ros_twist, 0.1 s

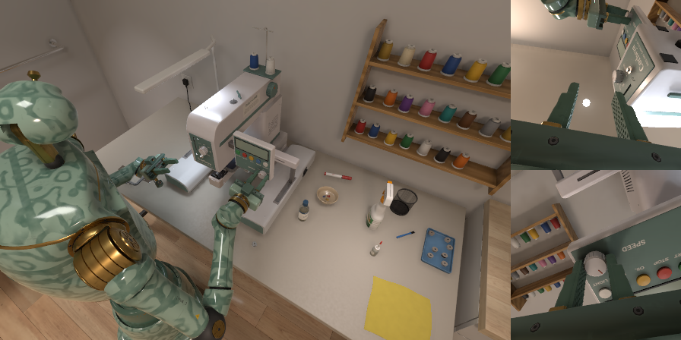R 544 -164 311, 95 31 1, -31 93 18, 28. L 327 115 288, 41 -81 43, 89 45 0, 44. Base. Camera 144 -624 1014, 42 52 -74, 77 -64 -1

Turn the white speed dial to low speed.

right_twist: {linear: {x: -0.001, y: 0.004, z: 0.002}, angular: {x: -1.05, y: -0.32, z: -0.02}}
right_gripper: {position: 0.024}
left_twist: {linear: {x: 0.000, y: 0.000, z: 0.000}, angular: {x: 0.00, y: 0.00, z: 0.00}}
left_gripper: {position: 0.044}
cmd_vel: {linear: {x: 0.000, y: 0.000}, angular: {z: 0.00}}
